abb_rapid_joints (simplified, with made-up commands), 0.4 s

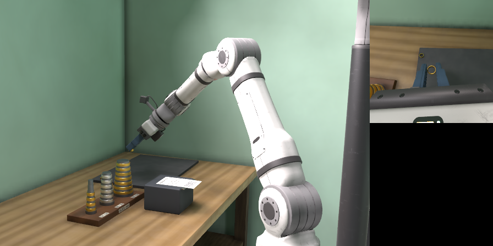R joints 40 29 92 56 41 92, 649 -337 125, 70 11 -70, 16 -99 0, 19. Torso joints 359. Base. Camera -77 1003 465, 36 -92 -17, -93 -37 2
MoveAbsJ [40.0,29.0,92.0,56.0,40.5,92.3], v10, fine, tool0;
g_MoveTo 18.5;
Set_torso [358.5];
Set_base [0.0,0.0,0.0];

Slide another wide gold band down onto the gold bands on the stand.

MoveAbsJ [32.5,18.2,103.6,53.2,35.2,99.0], v300, fine, tool0;
g_MoveTo 10.7;
Set_base [0.2,0.0,0.0];
